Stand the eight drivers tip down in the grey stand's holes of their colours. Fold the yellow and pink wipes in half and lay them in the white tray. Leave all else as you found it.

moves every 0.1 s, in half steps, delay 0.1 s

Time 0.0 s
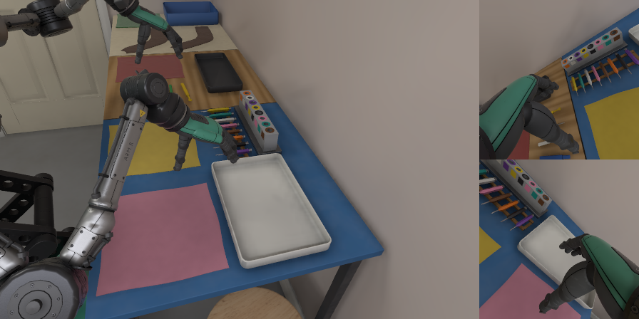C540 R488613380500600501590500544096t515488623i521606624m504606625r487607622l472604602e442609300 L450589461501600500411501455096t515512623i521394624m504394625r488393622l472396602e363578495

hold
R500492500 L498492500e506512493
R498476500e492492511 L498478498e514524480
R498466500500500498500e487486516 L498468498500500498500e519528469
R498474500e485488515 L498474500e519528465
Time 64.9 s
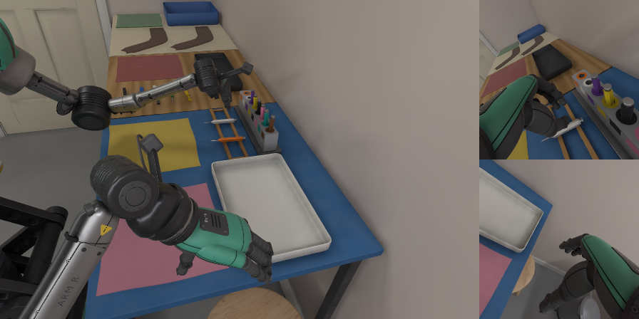C540 R501608314500600501599500517096t515488623i521606624m504606625r487607622l472604602e432607254 L497627464517595525515522404018t515470624i524437626m507437626r490460566l478461559e413612429

L489526490505488547500
L492520494503492533500
L497510496501498516500
L498502499
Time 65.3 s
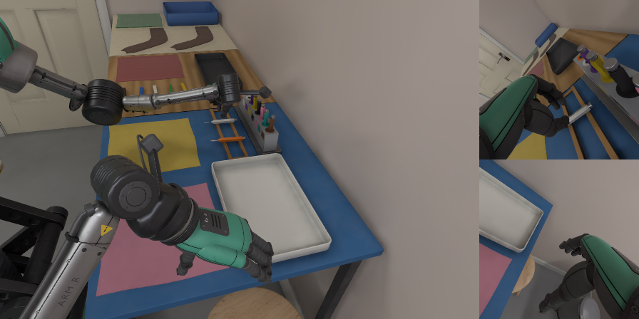C540 R501608314500600501599500517096t515488623i521606624m504606625r487607622l472604602e432607254 L494632462485595528514530405018t515470624i524437626m507437626r490460566l478461559e420607426

L498498499500500500500
hold
L500502500
L504506502501496498500
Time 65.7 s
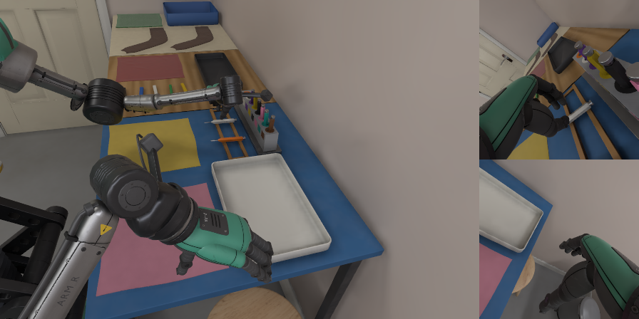C540 R501608314500600501599500517096t515488623i521606624m504606625r487607622l472604602e432607254 L494632462485595528514530405018t515470624i524437626m507437626r490460566l478461559e420607426

L505510503500490496500
L509516505502486492500
L511522505503484490500
L509526505502488492500
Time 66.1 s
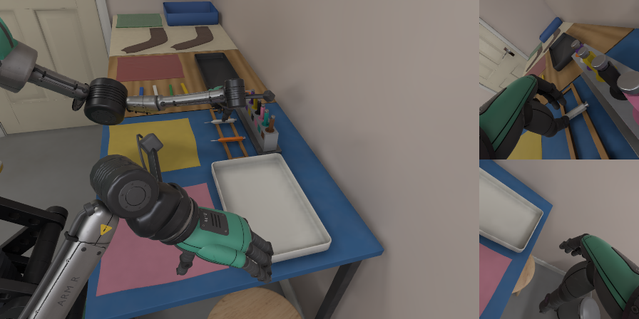C540 R501608314500600501599500517096t515488623i521606624m504606625r487607622l472604602e432607254 L496635463487595527524530407018t515470624i524437626m507437626r490460566l478461559e423605423

L508526502
L504518502501498498500
L502512501
L500506500
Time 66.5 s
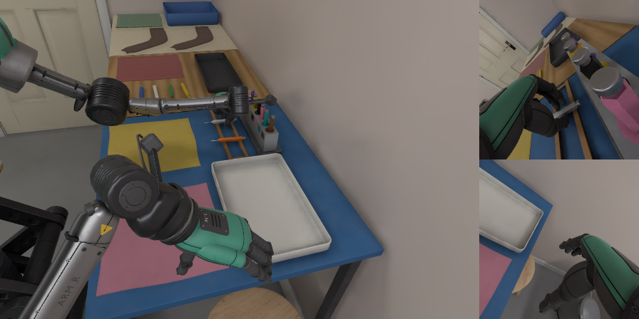C540 R501608314500600501599500517096t515488623i521606624m504606625r487607622l472604602e432607254 L497640463488595527527530408018t515470624i524437626m507437626r490460566l478461559e424605422

hold
hold
Lt500497500i500503500m500504500
Lt500495500i500506500m500506500
Lt500495500
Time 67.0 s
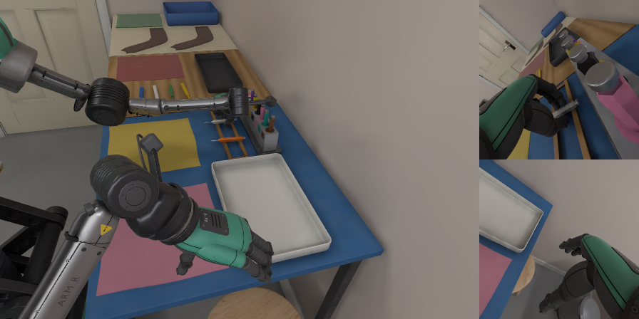C540 R501608314500600501599500517096t515488623i521606624m504606625r487607622l472604602e432607254 L497640463488595527527530408013t515468624i524439626m507440626r490460566l478461559e424605422

Lt500495500i500506500m500506500
Lt500498499i500502499m500502499
Lt500494498i499503499m499503498r500500499l501500499
L500498500t500493497i499503498m499503497r500500497l501500497
